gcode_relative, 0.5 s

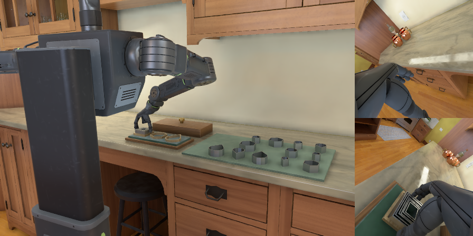R 486 118 47, 0 0 -100, 13 99 0, 70, tips 13 -2 104, 20 80 105, 5 80 105, -8 35 52, -18 33 47. L 268 541 200, 0 0 -100, -71 -70 0, 81, tips 13 10 103, 18 -89 104, 3 -90 105, -11 -90 102, -24 -88 86. Base. Camera -660 -617 403, 88 42 -22, 43 -90 -3

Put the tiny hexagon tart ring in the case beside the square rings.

T1 G91 G1 X-2.2 Y-34.8 Z30.2 A-0.1 B0.1 C-3.6 S51.1
T1 M100 (thumb) 0.3 12.6 0.1
T1 M100 (index) 0.0 -12.7 0.0
T1 M100 (middle) 0.0 -11.7 0.0
T1 M100 (ring) 0.0 -1.0 3.0
T1 M100 (little) 0.6 -0.3 3.8
